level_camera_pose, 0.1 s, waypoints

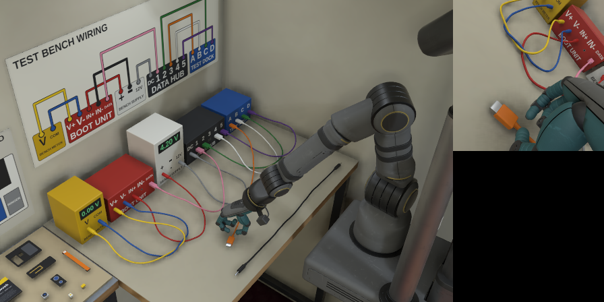R 32 983 934, 4 100 -6, -94 5 32, 6, tips 14 26 90, 15 53 92, 6 37 62. Base. Camera 995, 1 61 80, 100 -2 0
R508746484504600494406505532006t500500500i500500500m500500500 B500500500

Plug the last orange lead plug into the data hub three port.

R508750483503600494405505532006t500501500 B500499500
